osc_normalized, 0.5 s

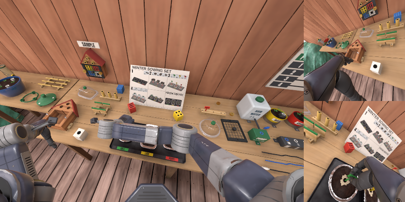R 450 156 922, 2 0 -100, 94 -33 2, 0, tips 16 38 124, 24 53 126, 7 54 125, -10 43 56, -22 42 51. L 361 480 1013, 0 0 -100, -82 -57 0, 96, tips 15 20 119, 21 -112 121, 4 -114 121, -13 -115 117, -29 -112 97. Base. Head 0 49. Camera 111 3 1548, 66 0 -75, 0 -100 0

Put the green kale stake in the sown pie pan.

[0.000, 0.000, -0.131, -0.001, 0.001, -0.008, 1.00, 0.000, 0.000, 0.000, 0.000, 0.000, 0.000, 0.000, 0.000, 0.000, 0.000, 0.000, 0.000, 0.000, 0.000, 0.000, 0.000, 0.000, 0.000, 0.000, 0.000, 0.000, -1.00, 0.000, 0.000, 0.000, 0.000, 0.000, 0.000, 0.000, 0.000, 0.000, 0.000, 0.000, 0.000, 0.000, 0.000, 0.000, 0.000, 0.000, 0.000, 0.000, 0.000]
